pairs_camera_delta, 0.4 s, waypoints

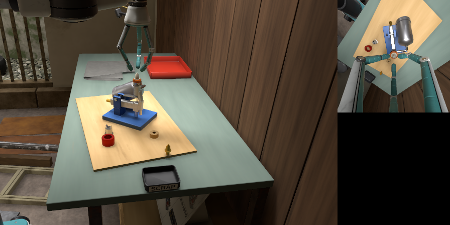R -110 -158 1010, -6 89 46, 89 -16 43, 29, tips 0 -21 200, 18 10 200, -18 10 199. Camera 562, 5 -89 -46

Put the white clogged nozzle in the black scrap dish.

position x=+0 y=+7 z=+4 rotation rx=+0.1 ry=+0.4 rz=-0.1 grip=-1 thumb thumb_x=+0 thumb_y=+0 thumb_z=+0 index index_x=+0 index_y=+0 index_z=-1 middle middle_x=+0 middle_y=+1 middle_z=+0
